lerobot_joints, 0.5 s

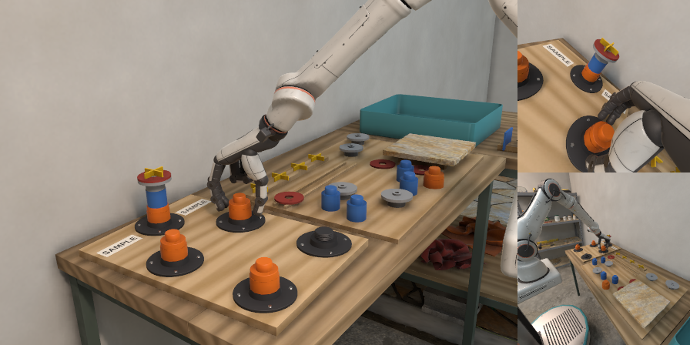R joints -10 35 99 -34 12 35, 744 118 881, 0 1 -100, 100 0 0, 72, tips 21 20 176, 34 113 178, 9 113 178, -14 57 94, -30 55 85. Torso joints 541. Base. Camera 150 1050 1355, 47 -81 -34, -87 -49 -4
{"j1.pos": -9.6, "j2.pos": 34.8, "j3.pos": 99.3, "j4.pos": -33.8, "j5.pos": 11.9, "j6.pos": 35.2, "grip.pos": 53, "thumb_x.pos": 21.1, "thumb_y.pos": 19.8, "thumb_z.pos": 176.3, "index_x.pos": 33.7, "index_y.pos": 112.7, "index_z.pos": 178.2, "middle_x.pos": 8.8, "middle_y.pos": 113.3, "middle_z.pos": 178.0, "ring_x.pos": -14.0, "ring_y.pos": 57.4, "ring_z.pos": 93.7, "little_x.pos": -30.0, "little_y.pos": 55.1, "little_z.pos": 84.5, "t1.pos": 541.2, "forward.pos": 0.0, "left.pos": 0.0, "turn_left.pos": 0.0}

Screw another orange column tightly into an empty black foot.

{"j1.pos": -9.6, "j2.pos": 34.9, "j3.pos": 99.1, "j4.pos": -31.9, "j5.pos": 12.2, "j6.pos": 33.3, "grip.pos": 45, "thumb_x.pos": 21.1, "thumb_y.pos": 24.8, "thumb_z.pos": 176.3, "index_x.pos": 33.7, "index_y.pos": 107.6, "index_z.pos": 178.2, "middle_x.pos": 8.8, "middle_y.pos": 108.3, "middle_z.pos": 178.0, "ring_x.pos": -14.0, "ring_y.pos": 57.4, "ring_z.pos": 92.8, "little_x.pos": -29.6, "little_y.pos": 55.1, "little_z.pos": 84.5, "t1.pos": 541.2, "forward.pos": 0.1, "left.pos": 0.0, "turn_left.pos": 0.0}
